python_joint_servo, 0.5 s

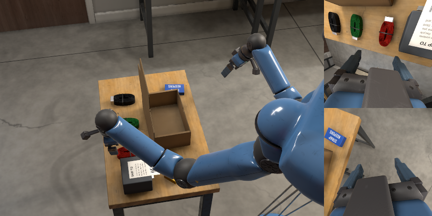R joints 8 20 102 4 -98 -7, 618 -284 133, 42 1 -91, 0 -100 -1, 94. L joints 20 34 80 18 -102 -140, 649 352 134, 28 -21 -94, -76 54 -35, 94. Torso joints 660. Base. Camera -182 804 1351, 51 -43 -75, -66 -76 -1
right.servo_j([0.147, 0.356, 1.783, 0.066, -1.708, -0.125])
right.gripper.move(0.094)
left.servo_j([0.357, 0.601, 1.390, 0.314, -1.784, -2.446])
left.gripper.move(0.094)
torso.move(0.660)
base.move(0.000, 0.000, 0.000)

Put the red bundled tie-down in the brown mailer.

right.servo_j([0.145, 0.355, 1.784, 0.062, -1.708, -0.124])
left.servo_j([0.359, 0.600, 1.390, 0.318, -1.784, -2.447])
base.move(-0.001, 0.003, 0.003)
